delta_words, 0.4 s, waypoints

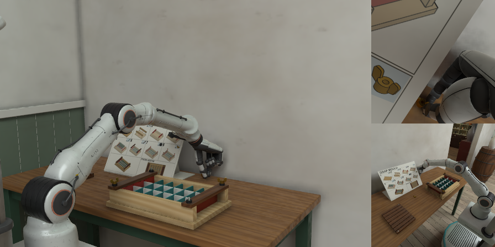R 90 533 1813, 7 100 6, 69 -9 72, 0, tips 22 55 177, 23 77 179, 9 62 106, -14 57 93, -30 56 85. Base. Camera 558, 0 16 99, 100 2 0

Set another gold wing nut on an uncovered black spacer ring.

R up 14 open 1t502517494i503482493m500500492r500500494l501501494 B500500500
